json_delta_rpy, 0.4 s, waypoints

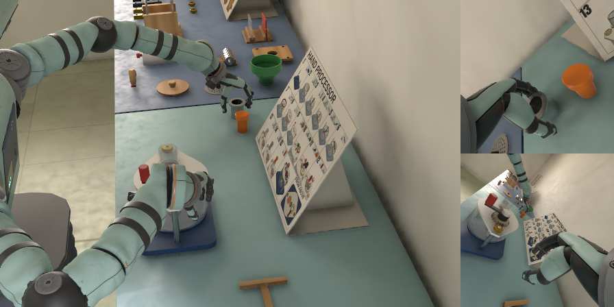R 470 -138 208, 13 23 -97, 48 84 26, 36, tips 12 15 105, 20 63 105, 5 64 106. L 627 543 34, 0 0 -100, -96 -26 0, 59, tips 13 -3 105, 20 -74 105, 6 -74 106. Base. Camera 419 -1298 1082, 8 83 -55, 99 -12 -4

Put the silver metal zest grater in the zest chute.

{"right": {"position": {"x": 0.0, "y": 0.1, "z": 0.1}, "rotation": {"roll": 0.1, "pitch": 0.0, "yaw": 0.0}, "thumb": {"thumb_x": 0.1, "thumb_y": -0.2, "thumb_z": 0.0}, "index": {"index_x": 0.0, "index_y": -0.6, "index_z": -0.1}, "middle": {"middle_x": 0.0, "middle_y": 0.1, "middle_z": 0.0}}, "left": {"position": {"x": 0.1, "y": 0.2, "z": 0.3}, "grip": 0.57, "thumb": {"thumb_x": 0.0, "thumb_y": -6.1, "thumb_z": 0.0}, "index": {"index_x": 0.0, "index_y": 7.8, "index_z": 0.0}, "middle": {"middle_x": 0.0, "middle_y": 7.9, "middle_z": 0.0}}, "base": {"forward": 0.0, "left": 0.1, "turn_left": 0.0}}
